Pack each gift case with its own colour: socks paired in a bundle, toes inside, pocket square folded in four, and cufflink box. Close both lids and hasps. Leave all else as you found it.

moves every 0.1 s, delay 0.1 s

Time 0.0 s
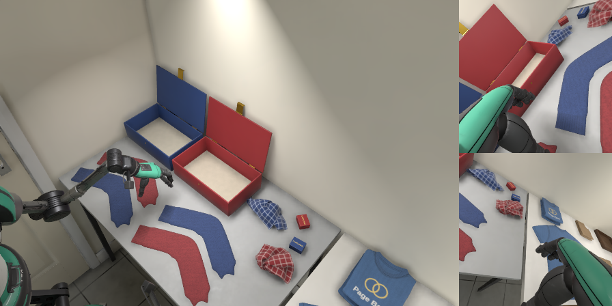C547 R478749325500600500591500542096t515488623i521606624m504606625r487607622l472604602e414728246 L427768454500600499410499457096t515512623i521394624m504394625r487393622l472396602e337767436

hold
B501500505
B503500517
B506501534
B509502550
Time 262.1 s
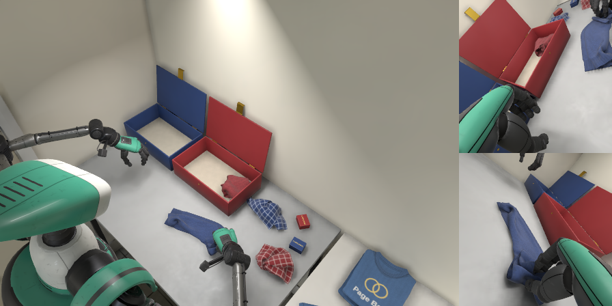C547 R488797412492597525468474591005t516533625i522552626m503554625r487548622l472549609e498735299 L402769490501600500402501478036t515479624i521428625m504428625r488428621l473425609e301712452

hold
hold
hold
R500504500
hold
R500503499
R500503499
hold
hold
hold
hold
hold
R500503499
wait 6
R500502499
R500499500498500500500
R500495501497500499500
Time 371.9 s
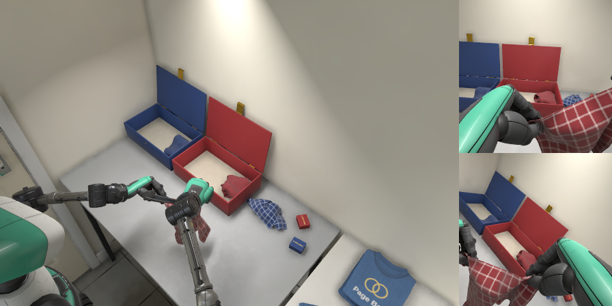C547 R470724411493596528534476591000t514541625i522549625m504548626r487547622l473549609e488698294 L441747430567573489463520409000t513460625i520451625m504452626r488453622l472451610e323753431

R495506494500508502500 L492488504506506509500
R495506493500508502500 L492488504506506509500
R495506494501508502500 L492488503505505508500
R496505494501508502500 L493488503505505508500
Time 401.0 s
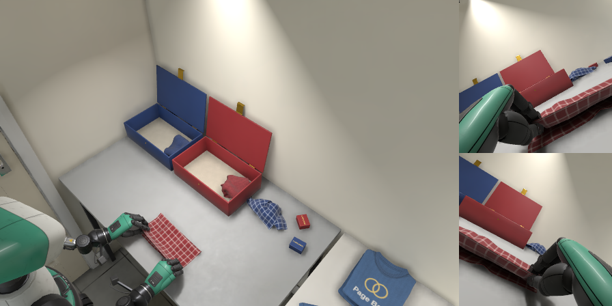C547 R448795394538570561553430548000t514541625i522549625m504547626r487547622l473549609e481743310 L416796429566569531448571453000t513460624i520451625m504452626r488453622l472451610e290758409

L500500500
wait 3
Rt503520492i498490496m500496497r500501500l499501500 Lt503481492i500509496m500505497r499498500l500499500
R500499500t502508496i499501500m500504499r500508501l498507501 L500499500t503492497i500499500m500496499r499493500l499494500
Rt501494499i500511500m500511500r500512501l499513500 Lt502505499i500488500m500491498r500486500l499483501
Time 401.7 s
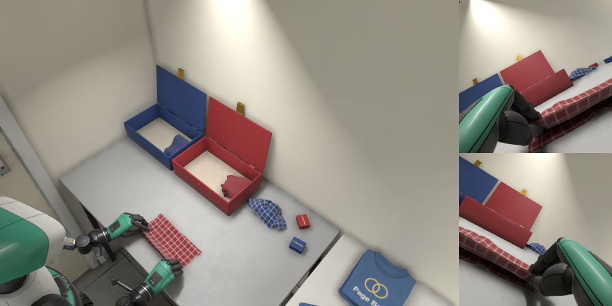C547 R447795394538570561553430548000t514541625i522549625m504548626r487548622l472550609e480744310 L416796429566569531448571453000t514461625i521452625m504452626r487452622l472450610e290757409

Rt501489499i500514501m500513500r500514500l500515500 Lt501510500i500485502m500486500r500489500l500487500
Rt501487500i499515500m500513499r500510500 Lt501512500i500485499m500487500r501492500
Rt500492500i499508499m500508499r500506499l501506500 Lt500507501i500492500m500492501r500494500l501496499
Rt500498500i499502499m500503500 Lt500502500
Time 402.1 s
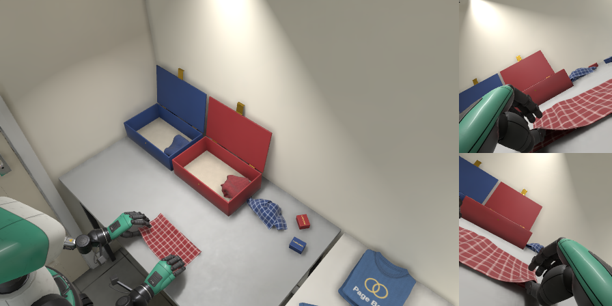C547 R448795394538570561553430548018t515530624i522564626m504563625r487563622l472566610e481743310 L416796429566569531448571453018t515470624i521437626m504437625r488439622l472436610e290757409

hold
R500499500 L500499499i500501500l500499500
hold
R500498500 L500498500
hold
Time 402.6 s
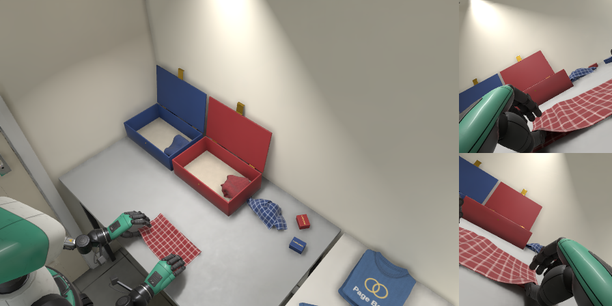C547 R448795394538570561553430548020t515529624i521564625m504564625r487565621l473567610e481743310 L416796429566569531448571453020t515471624i521436626m504435625r487435622l472434609e290757409

R500498500 L500498500
hold
R499498499 L499499499
R498499498e498505495 L498499498
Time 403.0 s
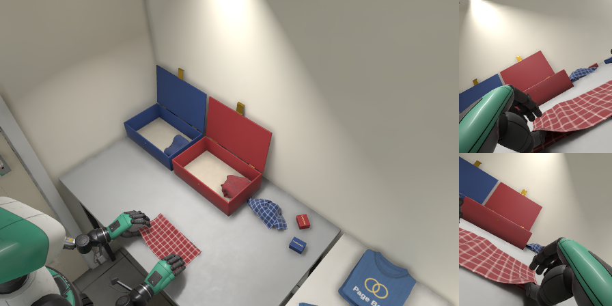C547 R448795394538570561553430548020t515529624i521564625m504564625r487565621l473567610e481743310 L416796429566569531448571453020t515471624i521436626m504435625r487435622l472434609e290757409

R496499496e497508492 L496499496
R494499494e497509491 L494499494
R492499492e497508494 L492499493
R491499491501500500500e497506497 L491498492
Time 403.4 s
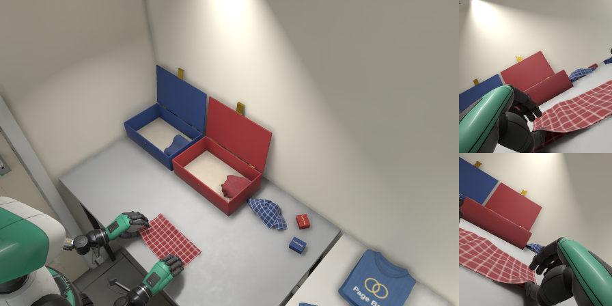C547 R446794393538570561553430548020t515529624i521564625m504564625r487565621l473567610e480745307 L415795427566569531448571453020t515471624i521436626m504435625r487435622l472434609e289756409

R489498490e496507496 L490497490
R488496490e495509492 L489496489
R490494490e495509490 L489494490
R491491491 L491491491
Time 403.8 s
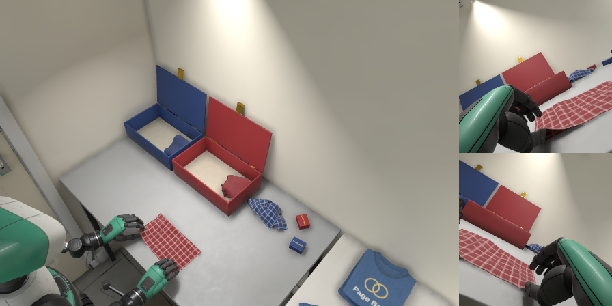C547 R442793389538569561553429547020t515529624i521564625m504564625r487565621l473567610e479748305 L411794424566569531448571453020t515471624i521436626m504435625r487435622l472434609e286753409

R493487494 L493488494
R495484496e499503491 L495484496
R497486498e498504489 L497486497
R499493498e498504493 L499492498
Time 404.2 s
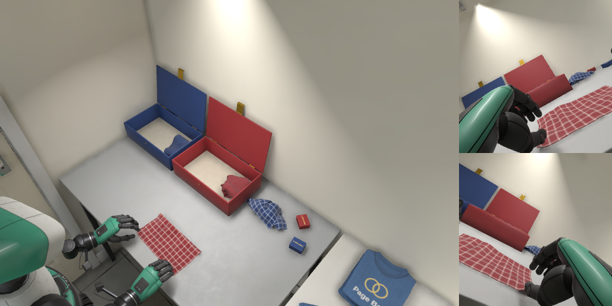C547 R439788386538569562553429547020t515529624i521564625m504564625r487565621l473567610e478750302 L408790421566569531448571453020t515471624i521436626m504435625r487435622l472434609e283748410

hold
hold
R500499501 L500499501500501500500
hold
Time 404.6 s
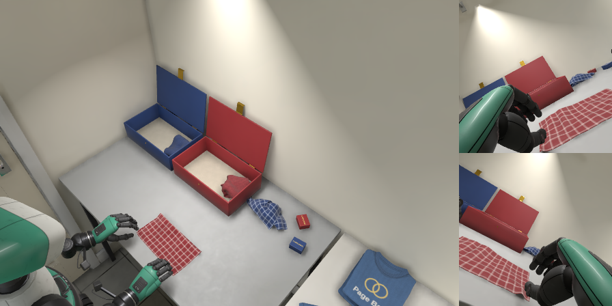C547 R439787386538569561553429547020t515529624i521564625m504564625r487565621l473567610e478751300 L407788421566569531448571453020t515471624i521436626m504435625r487435622l472434609e283747411

hold
R501498500499498501500t500496500i500504500m500504500r500504500l500503500 L500499500
R501497502498496501500t500491500i500509500m500510500r500510500l500509500 L499498501
R502496503497495502500t500486500i500514500m500514500r500514500l500513500 L498497502
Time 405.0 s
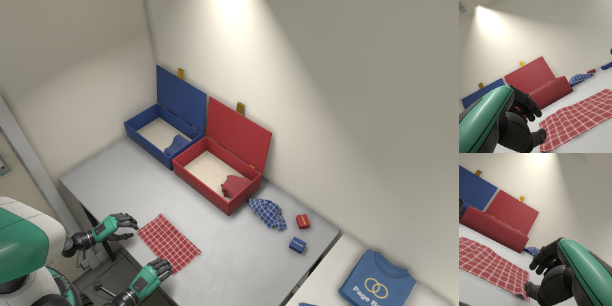C547 R439787386537570562553430548021t515529624i521565625m504565625r487565621l473568610e478750300 L407788421566569530447571453020t515471624i521436626m504435625r487435622l472434609e283747411

R502495503497494502500t500484500i500516500m500515500r500515500l500515500 L497497503
R503494503496492503500m500511500r500511500 L497496504500500501500
R503494504496491503500l500506499 L497496504500501501500
R503493505496491503500 L497495504500501501500
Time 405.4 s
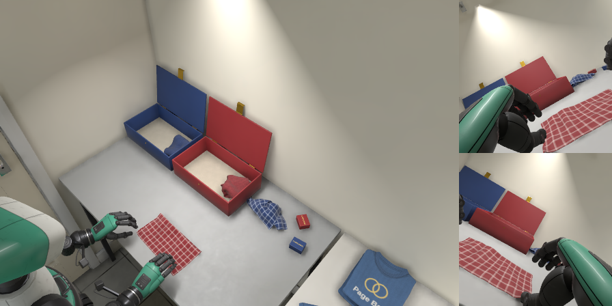C547 R439785387530573561550433555056t515512624i521583625m504582625r487583621l472585610e481745297 L406786422566569530447571453020t515471624i521436626m504435625r487435622l472434609e282744412

R503493505496491503500 L497495504500501501500
R503493506495490503500 L497495505
R504494506494489502500 L497495506500501501500
R503494507494488502500e507476489 L496495506500501502500
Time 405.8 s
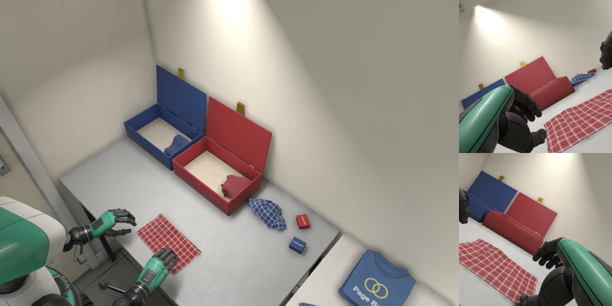C547 R440783389519578560545439566060t515510624i521584625m504584625r487585621l472587609e484738292 L405785424565570529445570454020t515471624i521436626m504435625r487435622l472434609e282740415

R503495507494488502500 L496495506
R503495508494487502500 L496495506500501502500
R503496509494487501500 L496495507
R503497509494487500500 L496495507500502502500
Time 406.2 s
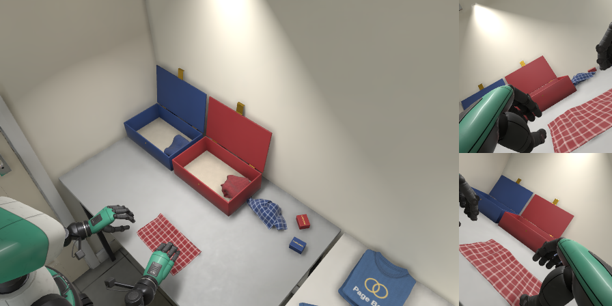C547 R441781392507583555534446577060t515509624i521584625m504584625r487585621l472587609e486729287 L403783426564572529443569455020t515471624i521436626m504435625r487435622l472434609e281734418

R502499510493487499500 L497495507
R502499511492487499500 L497495508500502502500
R501500512492487499500 L496496508500502502500
R500500512493486498500 L496496508500502503500
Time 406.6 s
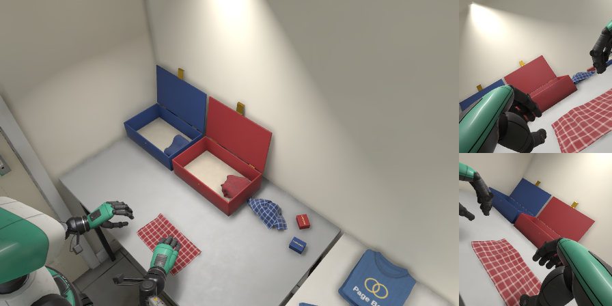C547 R441781396498588547518454587060t515509624i521584625m504584625r487585621l472587609e487723287 L402781429563573527441567456020t515471624i521436626m504435625r487435622l472434609e281727421

R499500513493486498500e504478518 L496496508500502503500
R499500514492486497500 L497496509500502502500
R499501514492486497500 L497496510500503502500
R499502514492485497500 L497497510500503503500
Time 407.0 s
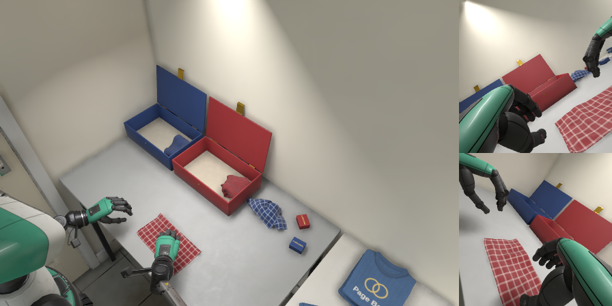C547 R441781401493593536500464593060t515509624i521584625m504584625r487585621l472587609e489715294 L400779433561575525437565458020t515471624i521436626m504435625r487435622l472434609e283718424

R499503514492485497500 L497496510499503503500
R498503514493486496500 L497497509499503503500
R498503514493486496500 L497497509499503503500
R498503513493486496500 L497497510500503503500
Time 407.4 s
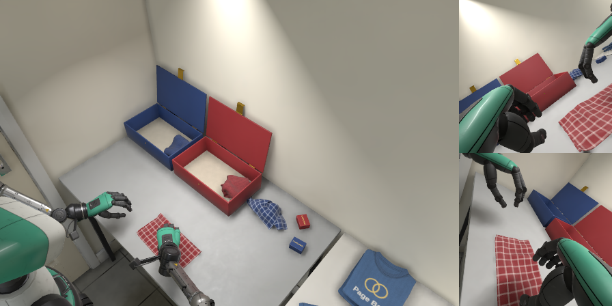C547 R440782406491597525479474594060t515509624i521584625m504584625r487585621l472587609e488702307 L399778437559578522433562460020t515471624i521436626m504435625r487435622l472434609e285709426

R499503513494487496500 L498497510500503503500
R499505511495488496500 L498498509499503503500
R499505511495488496500 L498498509499503503500
R499504510495488497500e473479534 L499498509500503503500
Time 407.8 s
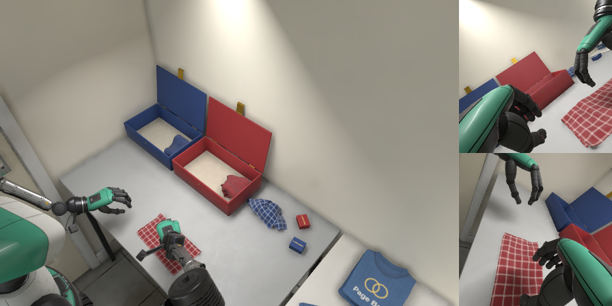C547 R439784411492599515460483590060t515509624i521584625m504584625r487585621l472587609e480687324 L398777441556580519429559462020t515471624i521436626m504435625r487435622l472434609e286703427

R498504509496489497500e481491525 L499498508500503502500
R499506506496489497500e488499518 L499498507500503502500
R499506505497490498500e491501514 L499498507500502502500
R500508505498491498500e494506513 L499499506500502502500
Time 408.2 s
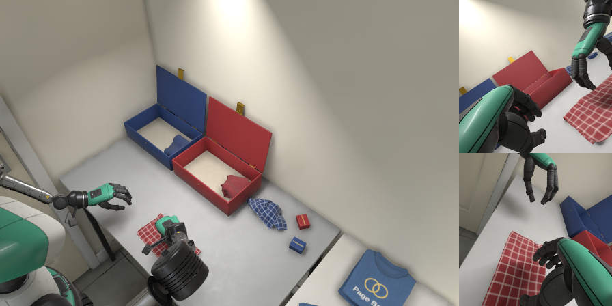C547 R439786414495600507445491583060t515509624i521584625m504584625r487585621l472587609e471681335 L397777444554582516425556465020t515471624i521436626m504435625r487435622l472434609e287699427

R499511505498492499500e497510511 L500500506500501502500
R499513504498492498500e499513510 L500499506500501502500
R499516503499493499500 L500500505500501502500
R499516502499494499500 L500500504
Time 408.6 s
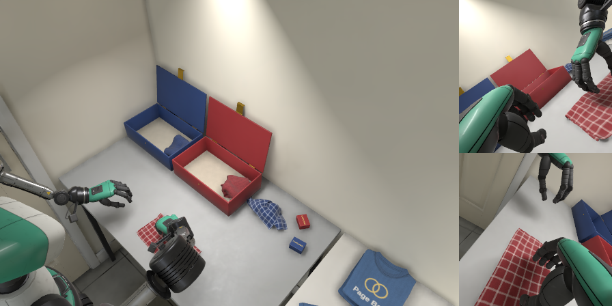C547 R439791416496600503435495576060t515509624i521584625m504584625r487585621l472587609e469685340 L397777447552584515423554466020t515471624i521436626m504435625r487435622l472434609e287698427

R500514502499496499500 L500500503501500501500
R500509501
R500503500500499500500
hold
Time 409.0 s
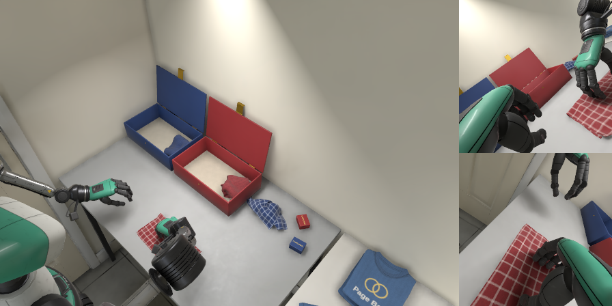C547 R439796417497600502431497572060t515509624i521584625m504584625r487585621l472587609e469689343 L397777448551585516422553467020t515471624i521436626m504435625r487435622l472434609e287698427

hold
hold
R500500500
R500501500
R500502500
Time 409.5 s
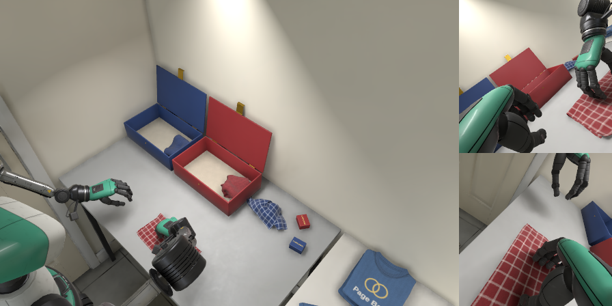C547 R439796417497600502430497572060t515509624i521584625m504584625r487585621l472587609e469690343 L397777448551585516422553467020t515471624i521436626m504435625r487435622l472434609e287698427

R500503500
L500499500
R500502500
R500502500
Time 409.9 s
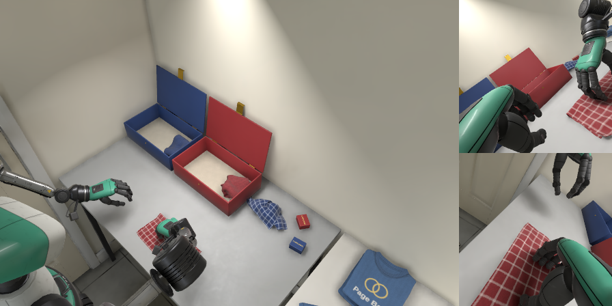C547 R439798417497600502430497572060t515509624i521584625m504584625r487585621l472587609e470690343 L397777448551585516422553467020t515471624i521436626m504435625r487435622l472434609e287698427

R500503500
R500502500
R499503500
Rt500500501
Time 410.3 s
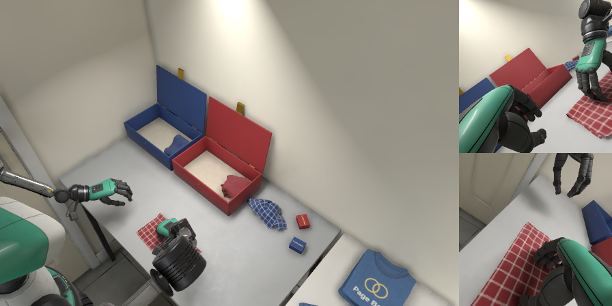C547 R439798417497600502430497572060t515509624i521584625m504584625r487585621l472587609e469691343 L397776448551585516422553467020t515471624i521436626m504435625r487435622l472434609e287698427

hold
R501502499t500501501
hold
Rt500501500
hold
